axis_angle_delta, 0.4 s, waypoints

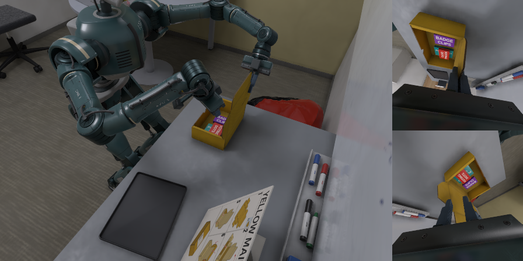R 535 -115 965, 11 46 -88, -89 43 11, 25. L 580 117 913, 1 -61 -79, 100 1 0, 2. Base. Camera 773 -712 1531, -31 62 -72, 88 47 3

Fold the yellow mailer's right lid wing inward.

right position: 3.8 -1.0 0.9; rotation: 0.32 -0.29 0.90 17.2
left position: 0.0 0.0 0.0; rotation: -0.99 -0.13 0.12 0.1; gripper: 0.0
base: 0.0 0.0 0.0
